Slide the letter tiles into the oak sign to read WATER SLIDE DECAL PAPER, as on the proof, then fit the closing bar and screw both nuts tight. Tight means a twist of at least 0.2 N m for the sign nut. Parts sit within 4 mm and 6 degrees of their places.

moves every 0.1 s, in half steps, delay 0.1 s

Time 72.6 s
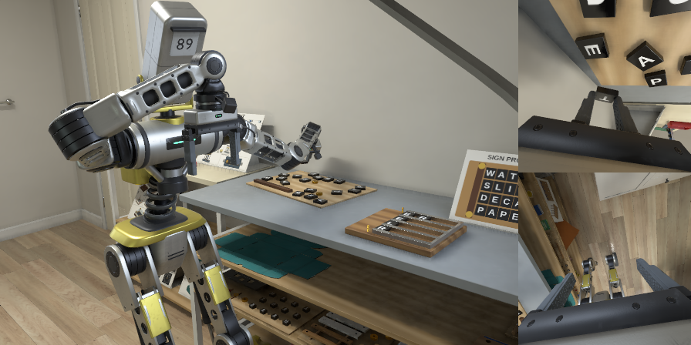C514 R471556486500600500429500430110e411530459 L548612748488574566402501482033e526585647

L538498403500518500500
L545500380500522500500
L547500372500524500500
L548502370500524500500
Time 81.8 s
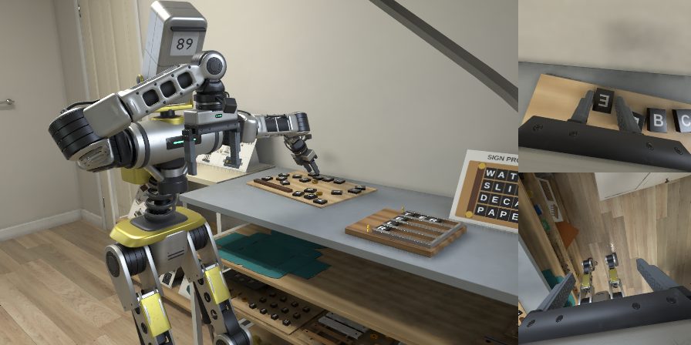C514 R471556486500600500429500430110e411530459 L559626739546582534559500419040e532557652

L500506500
hold
hold
L500500500498500499485
hold
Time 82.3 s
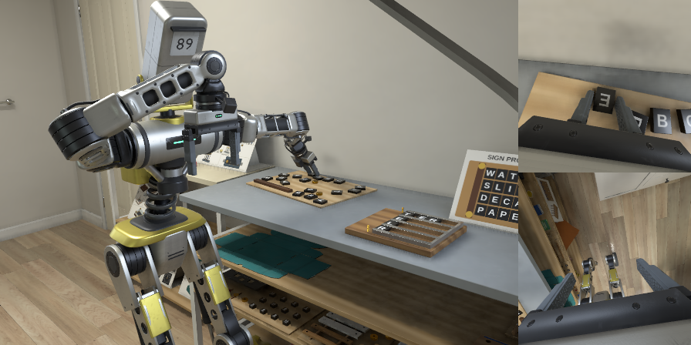C514 R471556486500600500429500430110e411530459 L559626739546582534559500419040e532557653

hold
hold
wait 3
L500490500
L500476500
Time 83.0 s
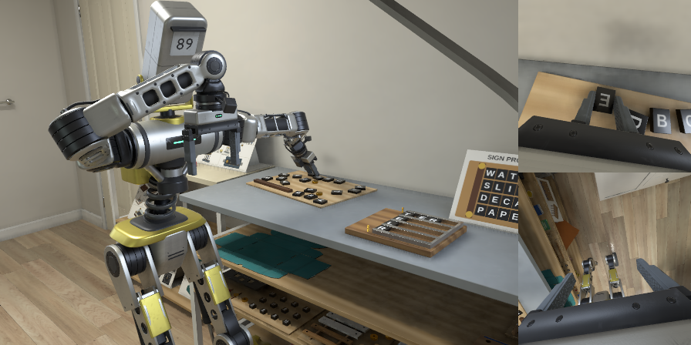C514 R471556486500600500429500430110e411530459 L559626739547582534559500419033e531557653

L500450500
L501428498
L504434489500506500500
L505458477500512500500
